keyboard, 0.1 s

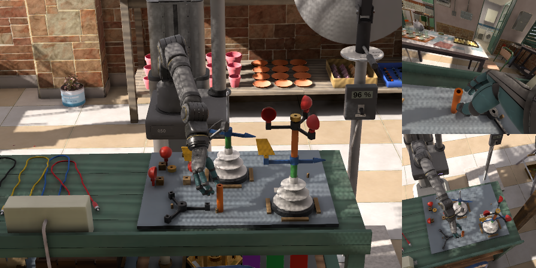R 3 946 1568, 45 87 -22, -45 0 -89, 29, tips 13 18 105, 17 59 106, 4 61 105. Base. Camera 1891, -1 45 89, 100 3 0

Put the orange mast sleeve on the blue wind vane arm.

> d3 f3 s1 x9 thumb 0 2 0 index 0 -2 0 middle 0 -2 0
